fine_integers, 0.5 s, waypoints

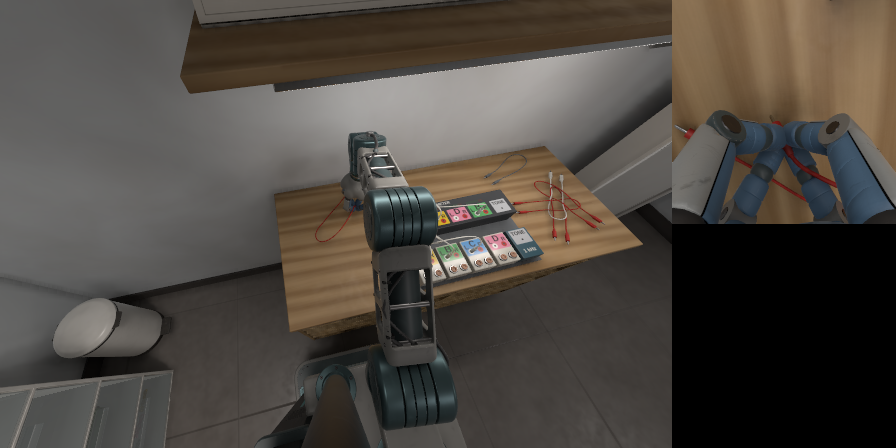R 115 658 41, 0 0 -100, -80 -60 0, 4, tips 0 -9 154, 10 0 157, 0 14 157, -12 0 158. Base. Head 78 60. Camera -46 229 696, 10 49 -87, 98 -21 0
11529,65751,4089,-28095,14010,-44,386,0,-903,15360,1045,0,15728,0,1383,15731,-1183,0,15777,0,0,0,13625,10480

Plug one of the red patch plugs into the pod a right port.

11524,65801,7662,-28144,13946,-22,0,0,1472,13668,-3252,0,11878,0,-2958,11966,3252,0,11816,-13,1,1,13621,10480
